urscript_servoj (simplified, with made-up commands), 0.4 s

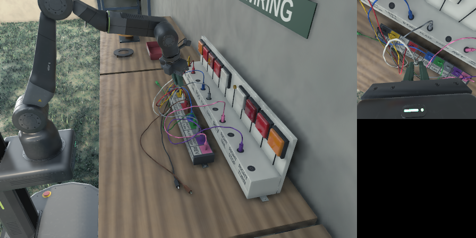R joints -5 31 70 10 64 -32, 644 19 975, 25 17 -95, 56 -83 0, 13. Torso joints 343. Base. Camera 407 -982 1520, 19 79 -58, 97 -23 0
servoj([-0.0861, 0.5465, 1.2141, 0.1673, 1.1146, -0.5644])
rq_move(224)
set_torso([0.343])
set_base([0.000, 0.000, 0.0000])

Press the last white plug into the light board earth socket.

servoj([0.0892, 0.7671, 0.8619, 0.4430, 1.2355, -1.0635])
rq_move(254)
set_base([0.000, 0.000, -0.0001])
